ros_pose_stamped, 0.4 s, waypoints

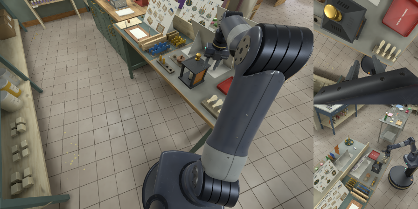R 596 1 1122, 0 1 -100, 1 -100 -1, 40. Base. Camera 5 165 1590, 53 12 -84, 21 -98 0
pose: {position: {x: 0.5961, y: 0.0014, z: 1.1216}, orientation: {x: -1.000, y: -0.004, z: -0.002, w: 0.005}}
gripper: {position: 0.0400}
base: {forward: 0.0000, left: 0.0000, turn_left: 0.000}

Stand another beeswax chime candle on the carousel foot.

pose: {position: {x: 0.5986, y: 0.0036, z: 1.1201}, orientation: {x: -1.000, y: -0.004, z: -0.001, w: 0.005}}
base: {forward: 0.0709, left: 0.0563, turn_left: 0.091}
